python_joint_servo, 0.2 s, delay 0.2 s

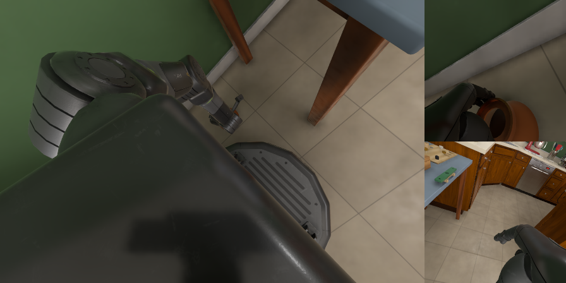R joints 142 59 -48 123 -81 116 -96, 449 -235 930, 7 25 -97, 96 -26 0, 96, tips 15 -12 123, 23 103 125, 7 106 126, -10 40 66, -22 39 60. L joints 44 28 -116 50 -149 53 14, 171 388 54, 0 0 -100, 31 -95 0, 96, tips 15 11 123, 21 -105 124, 4 -105 125, -12 -106 121, -28 -103 103. Torso joints 11. Base. Head 49 66. Camera 261 44 987, -22 31 -93, 65 -66 -38
right.servo_j([2.478, 1.034, -0.830, 2.146, -1.416, 2.016, -1.675])
right.gripper.move(0.096)
right.move_thumb(0.015, -0.012, 0.123)
right.move_index(0.023, 0.103, 0.125)
right.move_middle(0.007, 0.106, 0.126)
right.move_ring(-0.010, 0.040, 0.066)
right.move_little(-0.022, 0.039, 0.060)
left.servo_j([0.769, 0.484, -2.030, 0.868, -2.604, 0.922, 0.251])
left.gripper.move(0.096)
left.move_thumb(0.015, 0.011, 0.123)
left.move_index(0.021, -0.105, 0.124)
left.move_middle(0.004, -0.105, 0.125)
left.move_ring(-0.012, -0.106, 0.121)
left.move_little(-0.028, -0.103, 0.103)
torso.move(0.011)
base.move(0.000, 0.000, 0.000)
head.move(0.851, 1.151)

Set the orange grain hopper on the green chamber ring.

right.move_index(0.024, 0.106, 0.124)
right.move_middle(0.007, 0.107, 0.126)
right.move_little(-0.021, 0.039, 0.059)
left.gripper.move(0.083)
left.move_thumb(0.015, 0.002, 0.124)
left.move_index(0.021, -0.095, 0.125)
left.move_middle(0.004, -0.094, 0.125)
left.move_ring(-0.012, -0.095, 0.121)
left.move_little(-0.028, -0.102, 0.104)
head.move(0.849, 1.150)
